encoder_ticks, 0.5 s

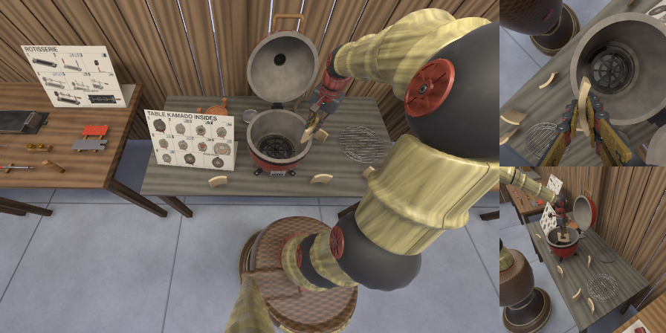R joints 12 3 13 109 0 53 32, 502 -96 330, 0 0 -100, 68 73 0, 13. Torso joints 184. Base. Camera 39 186 935, 45 -3 -89, -6 -100 0
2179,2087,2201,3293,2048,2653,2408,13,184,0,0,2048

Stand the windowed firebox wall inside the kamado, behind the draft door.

2112,2058,2213,3329,2053,2635,2721,0,184,0,0,2048
